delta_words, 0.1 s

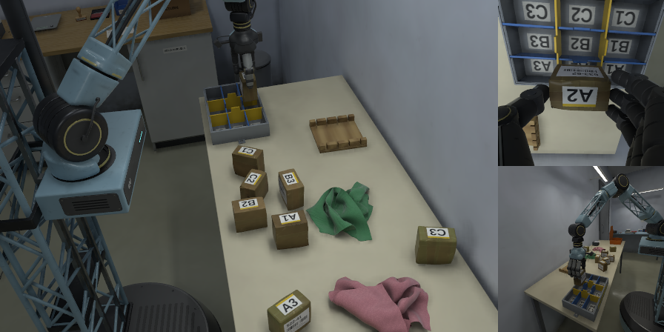R -84 851 1628, -1 100 2, -16 -2 99, 87, tips 0 -58 176, 30 52 178, 0 53 178, -30 52 178. Camera 1019, -5 61 79, 100 9 0

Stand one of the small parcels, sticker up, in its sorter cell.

R right 1 down 3 tipaway 0 close 15t500509500i500495500m500495500r500495500
